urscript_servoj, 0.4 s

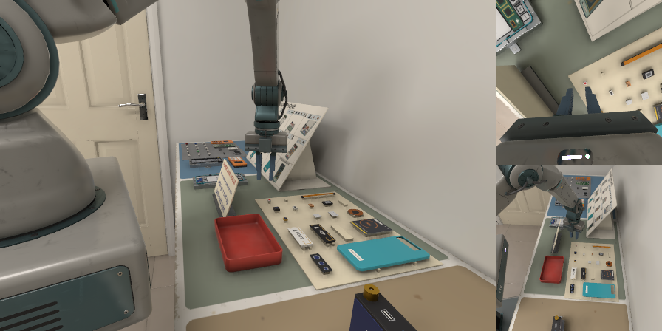R joints -8 50 24 100 -31 36 -3, 534 228 86, 0 1 -100, 79 -61 0, 23. Torso joints 601. Base. Camera 148 -350 323, 48 83 -29, 87 -49 1
servoj([-0.1405, 0.8666, 0.4172, 1.7523, -0.5393, 0.6317, -0.0481])
rq_move(202)
set_torso([0.601])
set_base([0.000, 0.000, 0.0000])

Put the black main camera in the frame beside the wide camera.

servoj([0.0315, 0.8745, 0.4800, 1.8584, -0.7000, 0.5821, -0.3932])
set_torso([0.600])
set_base([0.000, 0.000, 0.0002])
